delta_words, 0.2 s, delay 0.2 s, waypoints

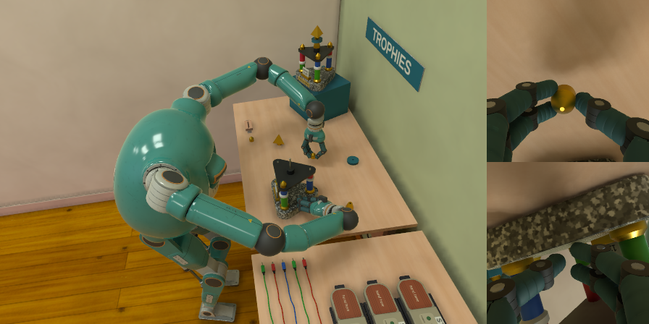R 118 997 868, -50 41 76, -87 -25 -43, 4, tips 0 -11 146, 12 10 147, -12 10 147. L 197 989 1116, 0 100 0, 81 0 -59, 14, tips 0 14 145, 12 -17 147, -12 -17 146. Base. Camera 1056, -8 66 74, 99 11 0

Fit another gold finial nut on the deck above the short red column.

R right 0 tipnear 1 open 1t500500499i500500500m500500499 L left 6 up 73 near 37 ccw 29 close 14t500488495i500511497m500510497 B500500500
